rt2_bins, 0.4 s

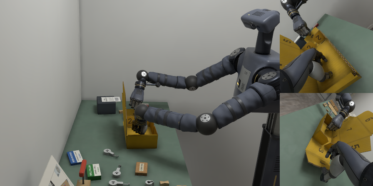R 626 -222 903, 18 6 -98, 7 99 8, 24, tips 14 10 109, 19 54 108, 6 43 74, -10 40 66, -22 40 60. L 604 29 868, 5 -1 -100, 2 100 -1, 24, tips 15 -20 125, 15 -74 126, 7 -44 74, -10 -40 66, -22 -39 59. Base. Camera 678 1526 1678, -4 -94 -35, -100 2 4

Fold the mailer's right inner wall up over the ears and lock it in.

0 127 135 149 125 128 128 224 129 132 126 128 124 127 128 128 124 128 128 124 128 128 125 128 128 128 128 128 128 244 128 127 128 128 129 128 128 128 128 128 128 128 128 128 128 128 128 128
